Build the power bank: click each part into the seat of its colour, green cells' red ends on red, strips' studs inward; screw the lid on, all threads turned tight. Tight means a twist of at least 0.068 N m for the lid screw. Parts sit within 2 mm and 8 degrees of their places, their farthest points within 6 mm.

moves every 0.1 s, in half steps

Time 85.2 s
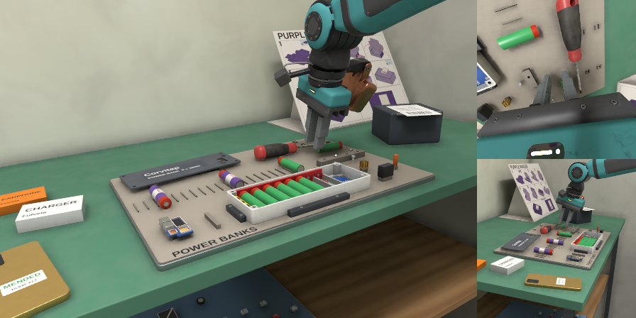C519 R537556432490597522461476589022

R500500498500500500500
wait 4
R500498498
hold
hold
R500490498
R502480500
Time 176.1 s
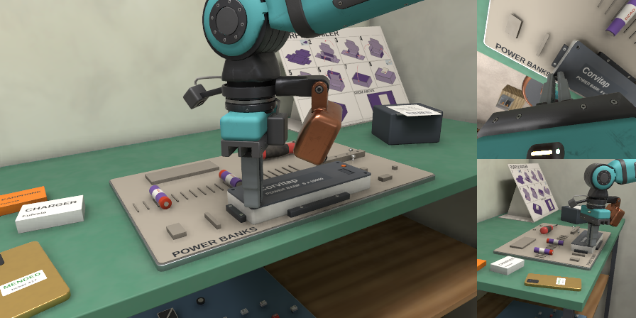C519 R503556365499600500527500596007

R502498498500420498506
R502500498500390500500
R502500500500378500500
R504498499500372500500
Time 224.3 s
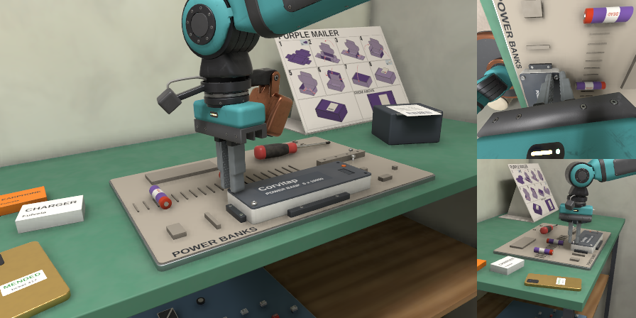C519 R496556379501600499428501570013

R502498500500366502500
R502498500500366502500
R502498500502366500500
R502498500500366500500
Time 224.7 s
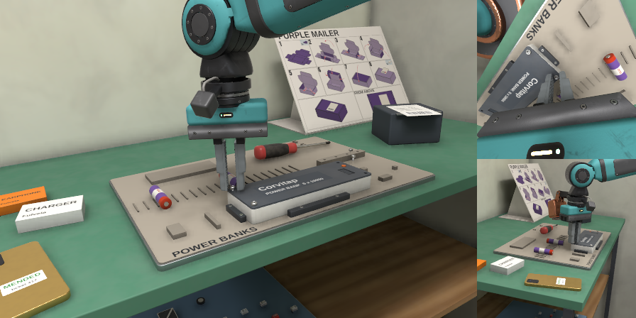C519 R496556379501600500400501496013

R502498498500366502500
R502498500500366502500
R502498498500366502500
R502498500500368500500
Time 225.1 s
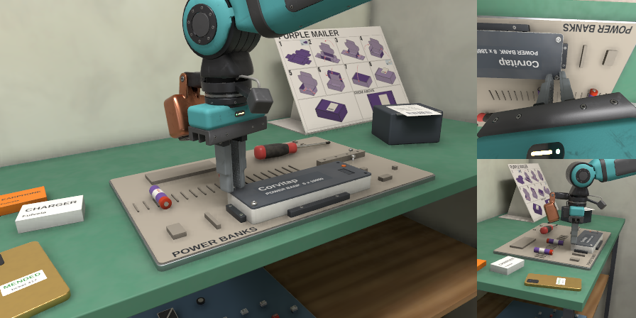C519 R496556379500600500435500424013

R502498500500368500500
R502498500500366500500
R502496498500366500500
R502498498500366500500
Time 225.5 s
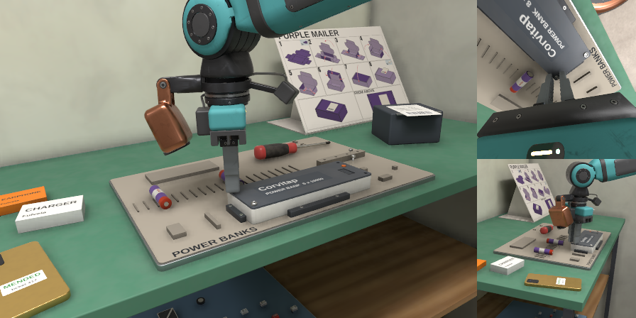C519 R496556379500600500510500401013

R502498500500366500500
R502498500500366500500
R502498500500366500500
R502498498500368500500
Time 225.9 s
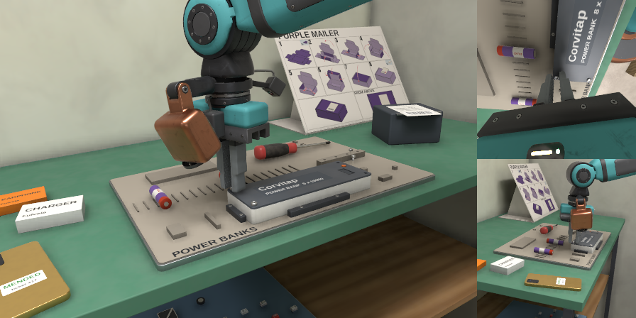C519 R496556379500600501580501440013

R502498500500368500500
R500498500500366500500
R500498500500366498500
R500498498500366498500
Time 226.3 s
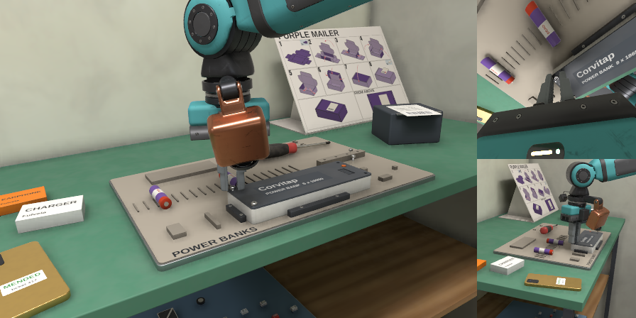C519 R496556379500600500599500516013

R502498498500366500500
R502498498500386500487
R502498500500430500500
R502498500
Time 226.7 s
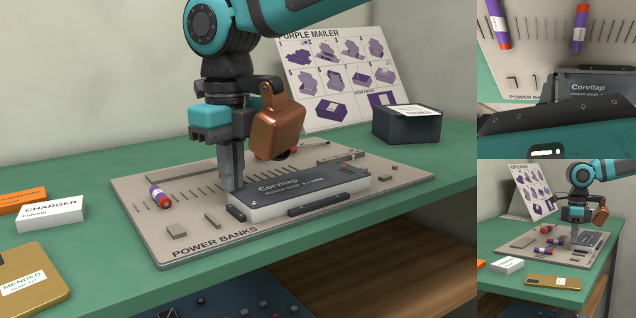C519 R496556379500600500572500570008

R502498500500494500500
R502498500500520500500
R502498500500564500500
R502498500500604500500
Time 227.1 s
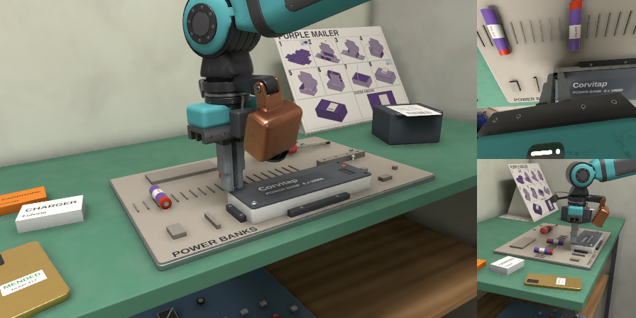C519 R496556379500600500584500554007

R502498500500626500500
R502498500500632500500
R502498500500634500500
R502498500500634500500
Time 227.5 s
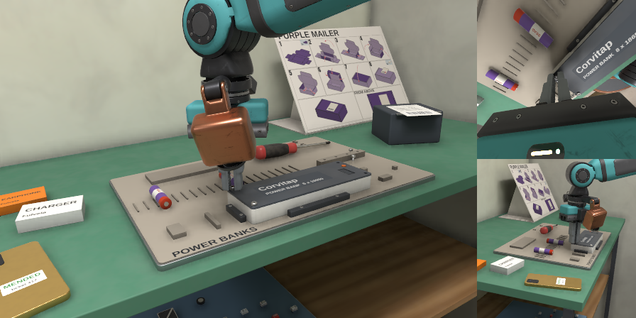C519 R496556379500600500597500477007

R502498500500634500500
R502498500500634500500
R502498500502634500500
R502498500502632500500
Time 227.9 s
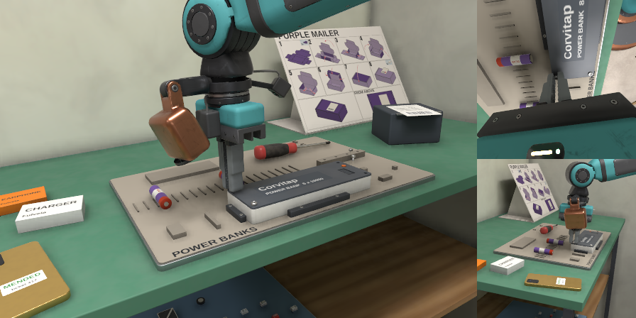C519 R496556379501600500550499413007

R502498500502632500500
R502498500502634502500
R502498500502634502500
R502498500502634500500
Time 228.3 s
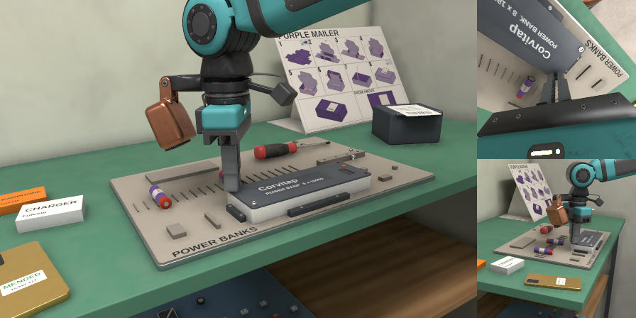C519 R496556379500600500471500404007

R502498500500634500500
R502498500500634500500
R502498500502634500500
R502498500502634500500
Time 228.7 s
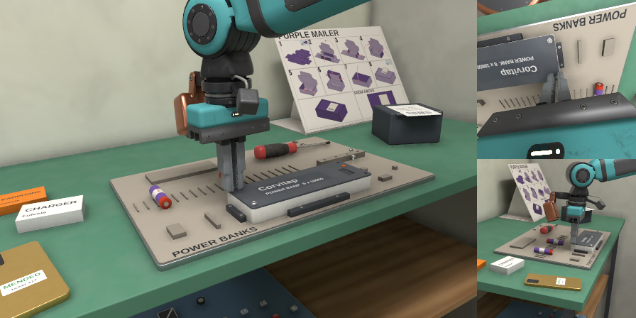C519 R496556379500600500410500456007

R502498500502634500500
R502498500500632500500
R502498500500632500500
R502498500500634500500
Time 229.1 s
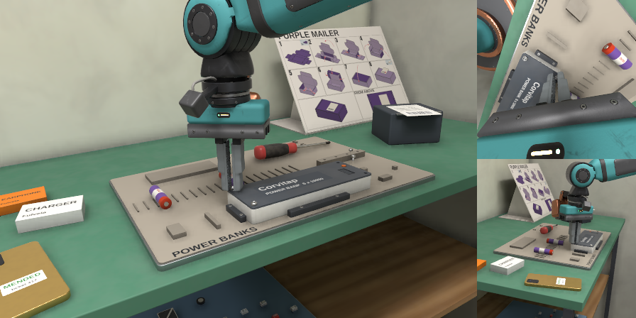C519 R496556379500600500406500534007

R502498500500634498500
R502498500500634498500
R502498500500634498500
R502498500500634498500
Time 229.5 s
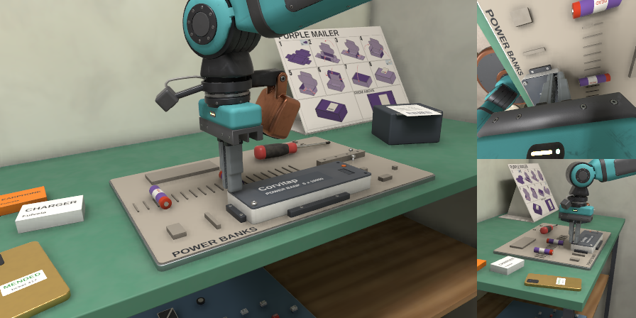C519 R496556379500600500461500592007

R502498500500634500500
R502498500500630500500
R502498500500596500500
R502498500500552500500
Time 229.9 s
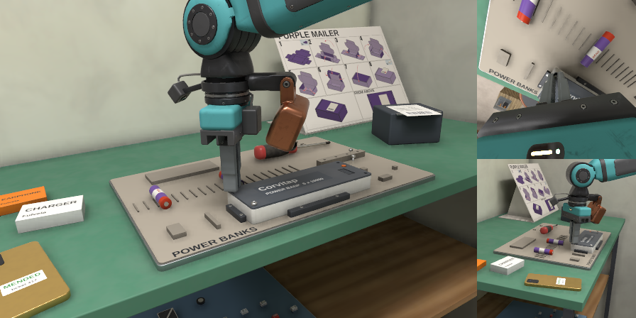C519 R496556379500600500530500596007

hold
R502498500500504500500
hold
hold
R502498500500454500510
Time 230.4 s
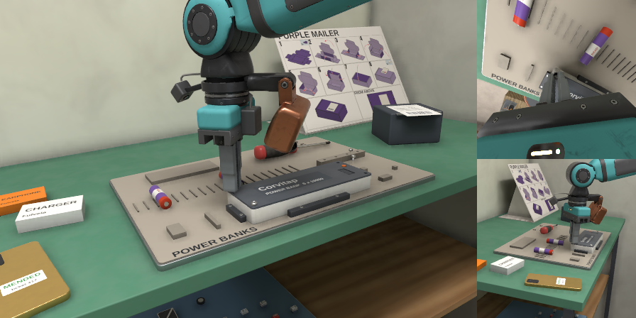C519 R496556379500600500533500594007

R502498500500408500506
R502500500500374500500
R502498500500368500500
R502498498500368500500
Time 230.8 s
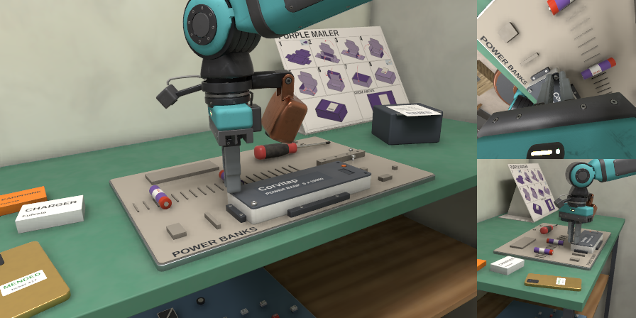C519 R496556379500600499471501596013

R502498498500366500500
R502498498502366500500
R502498500502366502500
R502498500500366502500
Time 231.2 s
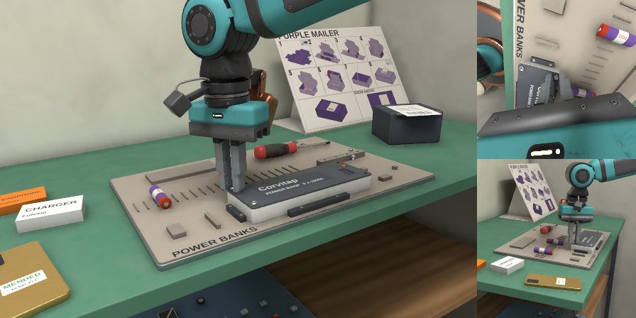C519 R496556379501600500411500545013

R502498500500366500500
R502498500500366500500
R502498498500368500500
R502498498500368500500
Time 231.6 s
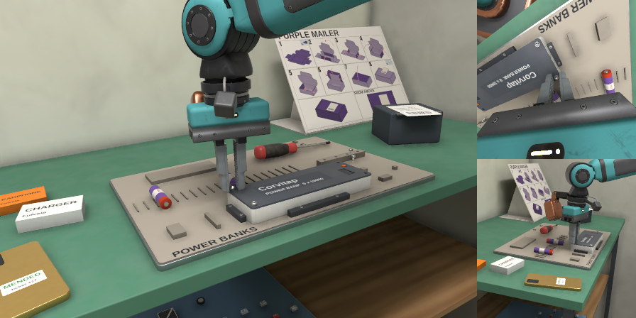C519 R496556379501600500406501466013

R502498498500366500500
R502498500500366502500
R502498500498366502500
R502498500500366500500
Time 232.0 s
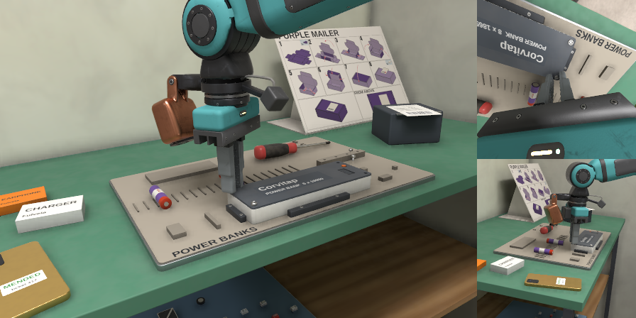C519 R496556379500600500461500408013

R502498500500366500500
R502498500500366500500
R502496500500368500500
R502498498500368500500
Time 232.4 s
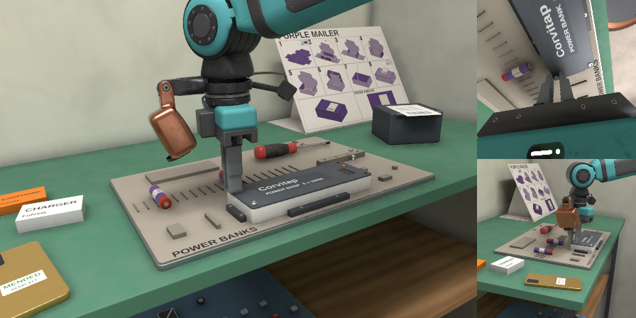C519 R496556379500600500540500408013

R502498498500366500500
R502498498500366500500
R500498500500366500500
R500498500500366500500
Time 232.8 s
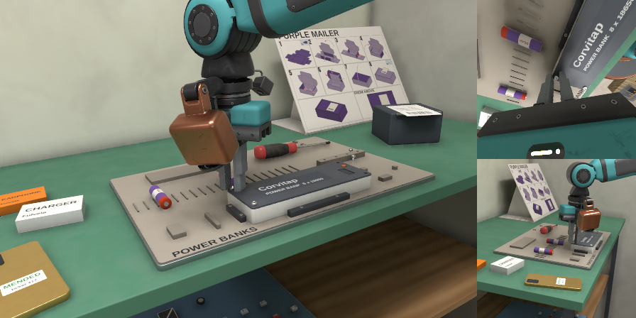C519 R496556379499600500594501466013

R502498500500366498500
R502498500500366498500
R502498498500366500500
R502498498500388500487
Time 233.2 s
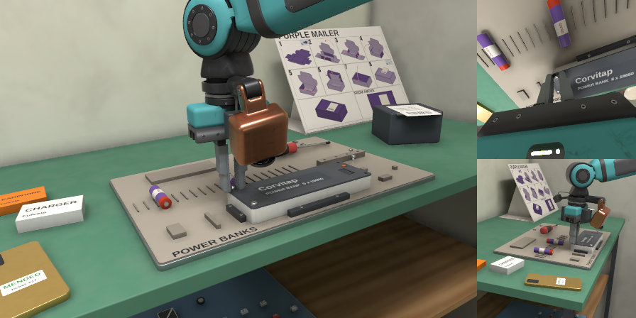C519 R496556379500600500589500546013

R502498498500430500500
hold
hold
R502498500500520500500
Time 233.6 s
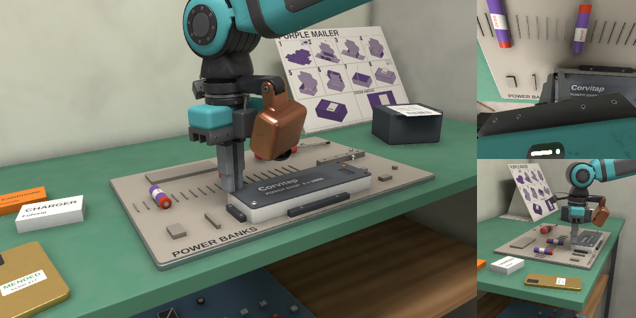C519 R496556379500600500571500571008

R502498500500564500500
R502498500500604500500
R502498500500626500500
R502498500500632500500
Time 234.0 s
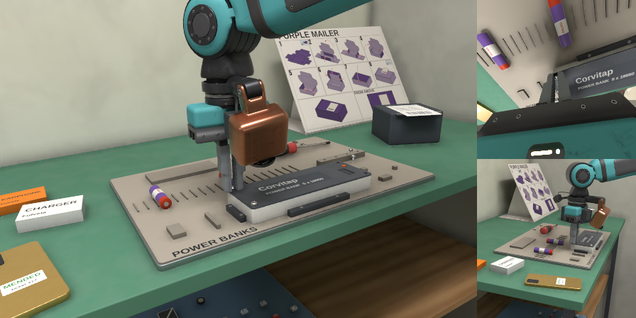C519 R496556379500600500596500527008

R502498500500634500500
R502498500500634500500
R502498500500634500500
R502498500500634500500
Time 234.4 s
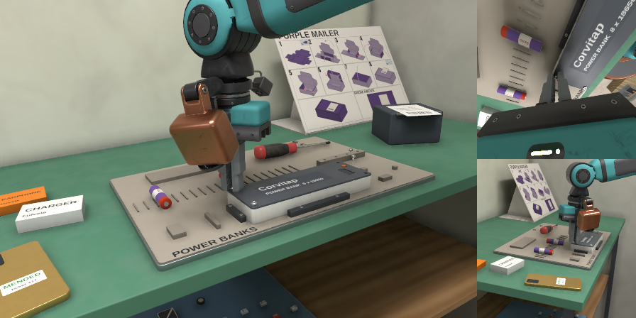C519 R496556379500600500586500449008

R502498500500634500500
R502498500500634500500
R502498500500632500500
R502498500500632500500
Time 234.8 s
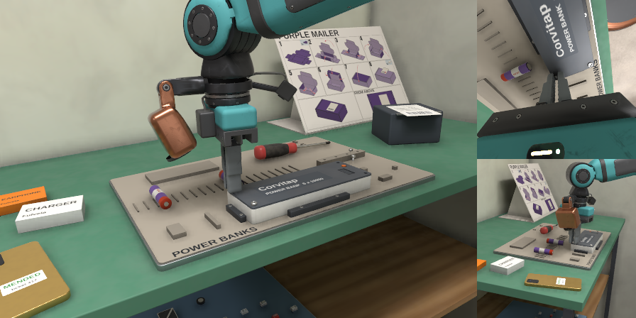C519 R496556379500600500521500402008

R502498500500634500500
R502498500500634500500
R502498500502634500500
R502498500502634500500
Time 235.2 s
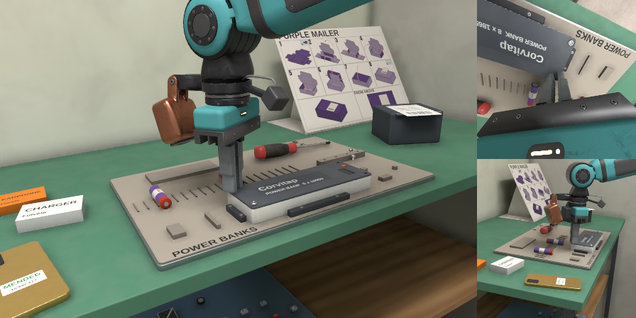C519 R496556379500600500444500417008

R502498500500634498500
R502496500500634498500
R502496500500632498500
R502496500502634500500
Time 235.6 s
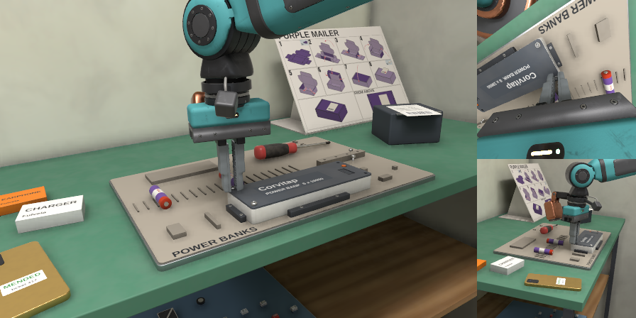C519 R496556379500600499401500485008

R502496500502634500500
R502496500502634500500
R502496500500632498500
R502496500500634498500
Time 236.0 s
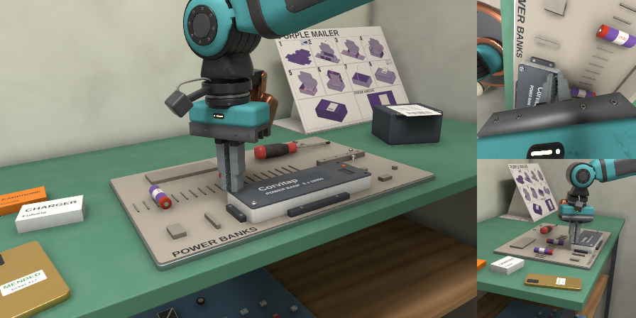C519 R496556379500600500421500561008

R502496500500634498500
R502496500500634500500
R502496500500634500500
R502496500500630500500
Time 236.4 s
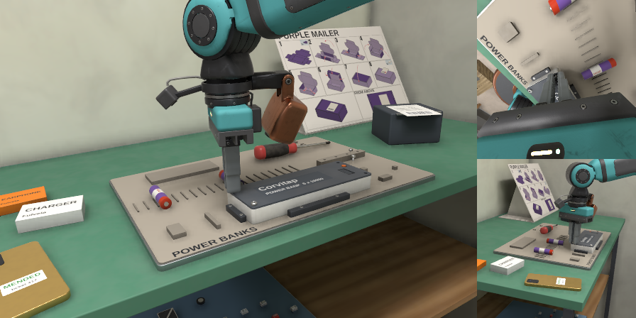C519 R496556379500600500491500600008

R502496500500596500500
R502496500500552500500
hold
R502496500500504500500
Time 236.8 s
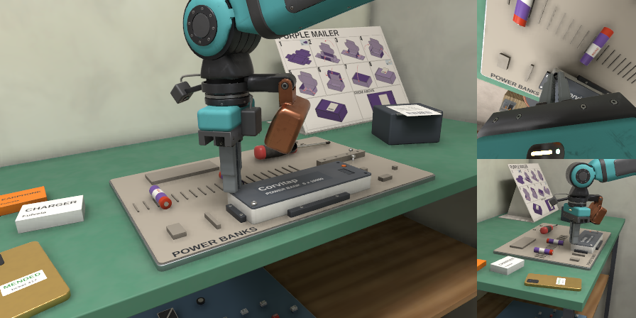C519 R496556379500600500533500594008

hold
hold
R502496500500454500510
R502496500500410500506
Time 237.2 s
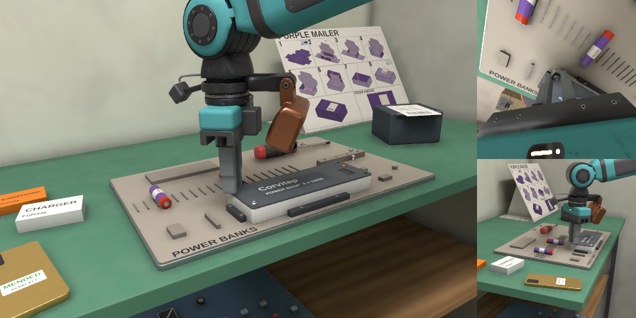C519 R496556379500600500520500598018

R502498500500376500500
R502498500500368500500
R502498498500366500500
R502498498500366500500
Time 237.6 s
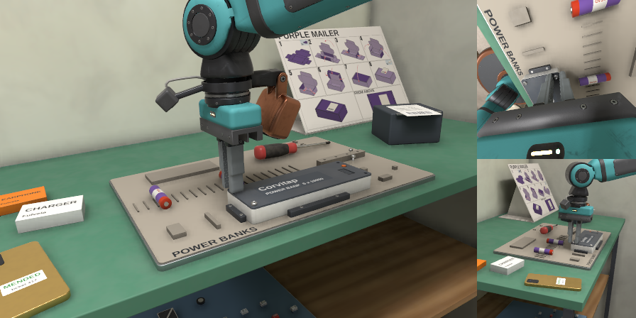C519 R496556379500600499444501583014

R502498498500366500500
R502498500500366502500
R502498500500366502500
R502498500500366502500
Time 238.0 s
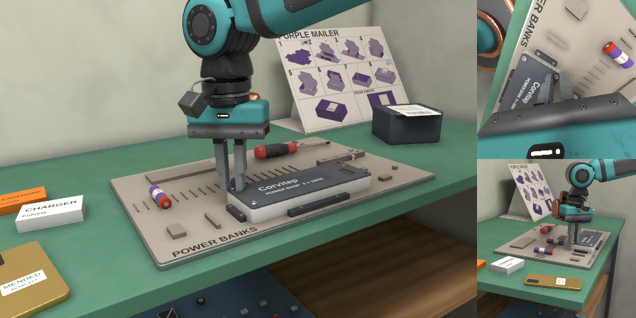C519 R496556379500600499401500516014

R502498500500366500500
R502498500500366500500
R502498498500366502500
R502498498500366502500
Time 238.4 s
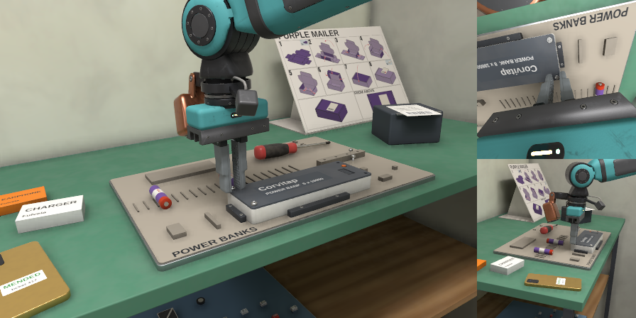C519 R496556379500600500421500439014

R502498498500368502500
R502498500500368500500
R502498500500366500500
R502498500500366500500
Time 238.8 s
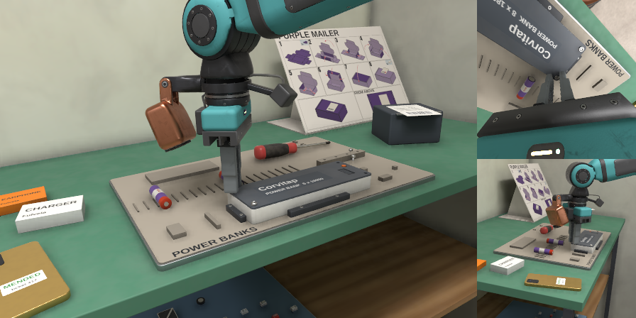C519 R496556379500600500490500400014

R502498500500366500500
R502498500500366500500
R500498500500366500500
R500498498500366500500
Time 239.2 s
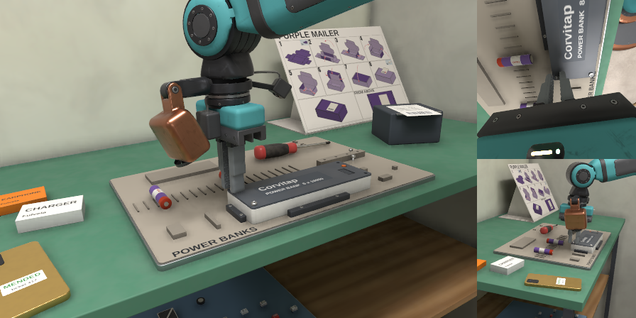C519 R496556379500600501566501425014

R502498498500368500500
R502498498500368500500
R502498500500366500500
R502498500500366500500
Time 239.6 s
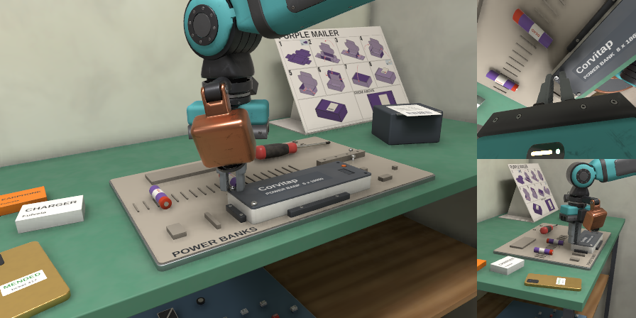C519 R496556379499600500600501496014

R502498500500366498500
R502498498500366498500
R500498498500386500487
R502498498500430500500
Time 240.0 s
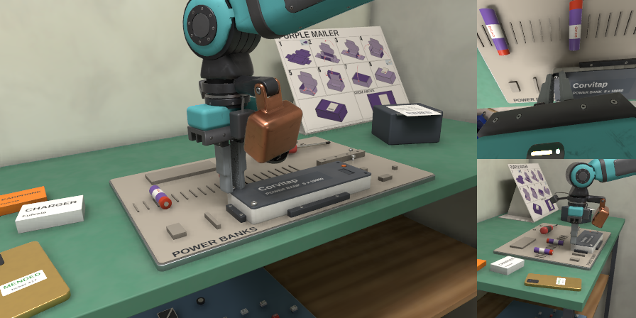C519 R496556379500600500575500566008

R502496500
R502496500500494500500
R502498500500520500500
R502498500500564500500
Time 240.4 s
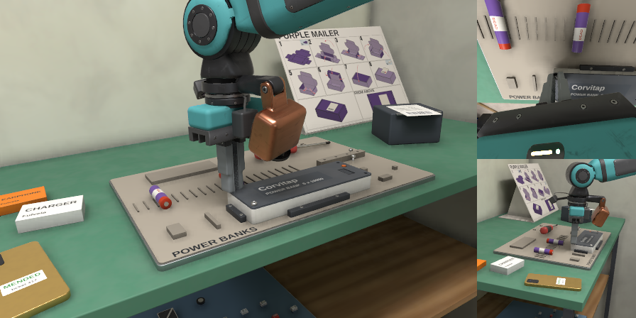C519 R496556379500600500575500566007

R502498500500604500500
R502498500500626500500
R502498500500632500500
R502498500500634500500
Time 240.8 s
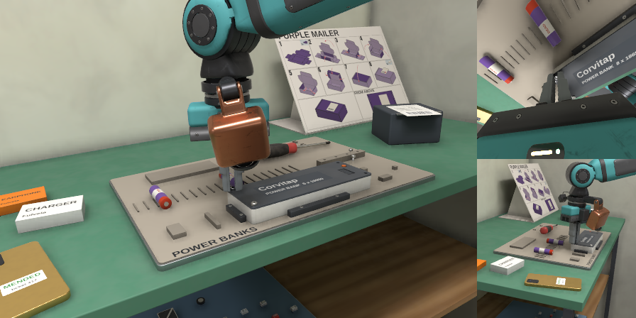C519 R496556379500600500600500498007

R502498500500634500500
R502498500500634500500
R502498498500634500500
R502498500500636502500
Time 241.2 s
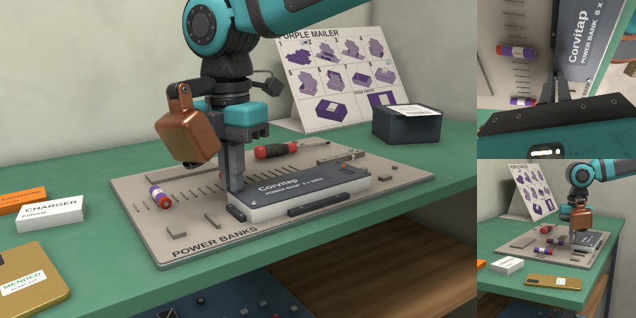C519 R496556379500600500567499426007

R500498500502636502500
R500498500502614500500
R500498500500570500500
R500498500
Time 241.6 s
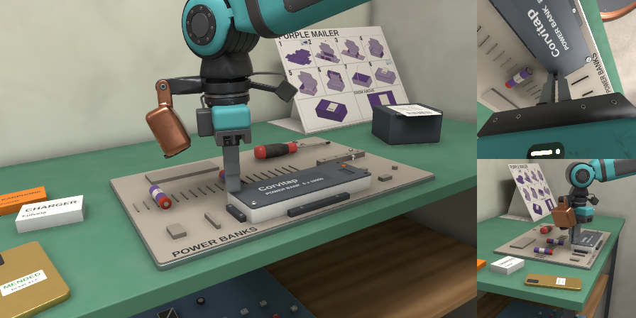C519 R496556379501600499513499401007

R500498500500508502500
hold
hold
hold
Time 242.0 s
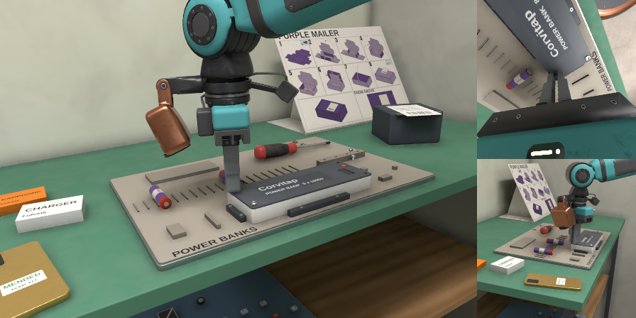C519 R496556379500600499511499401007

R502498500502542500500
R502498500502586500500
R502498500502620500500
R500498500502620500500
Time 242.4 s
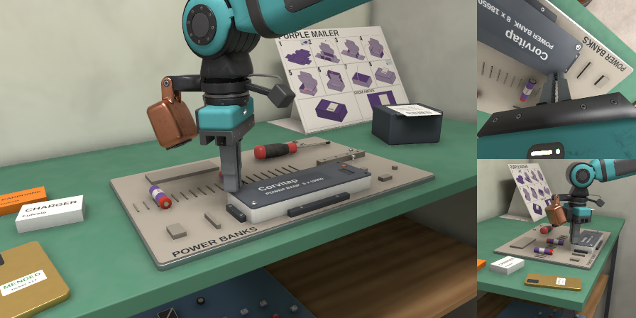C519 R496556379500600500462500408007

R500498500500586500500
hold
R502498500
hold
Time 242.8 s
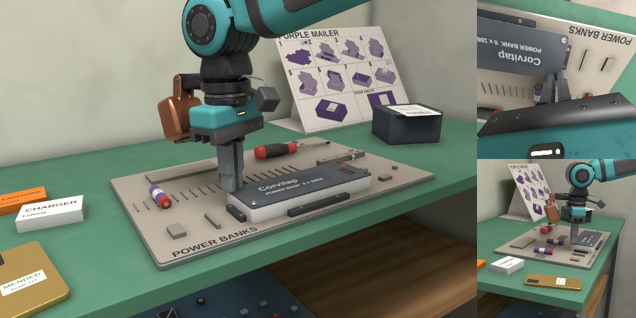C519 R496556379500600499438500422007

hold
R502498500502502500510
hold
hold
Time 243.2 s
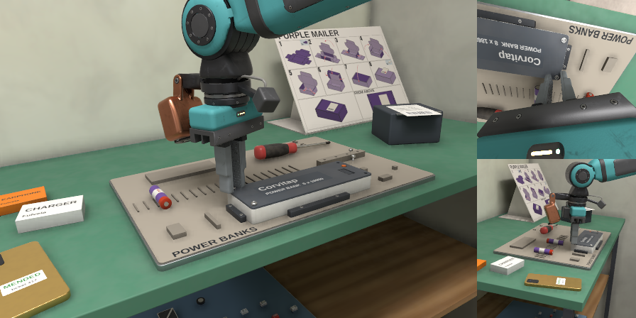C519 R496556379501600500437501422017

hold
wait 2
R502488500
R504478501
R518468510500502502500
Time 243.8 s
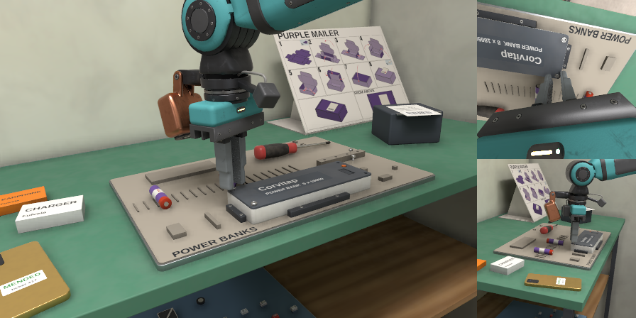C519 R496554379501600500437501422017

R538466525500506502500
R564476544500512500500
R583488558500516500500
R596496568500518500500
